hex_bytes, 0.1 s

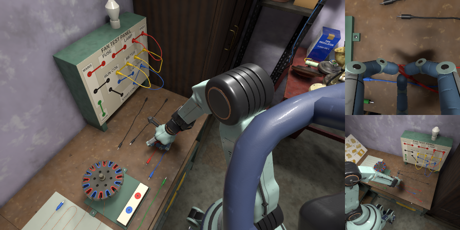R -45 780 464, -46 88 5, 75 36 56, 11, tips 0 -16 131, 11 6 132, -11 6 132. Base. Camera 852, 4 77 63, 100 -5 0

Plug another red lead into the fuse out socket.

8A17B286483888C930FFF800800800800800800800800800800800800
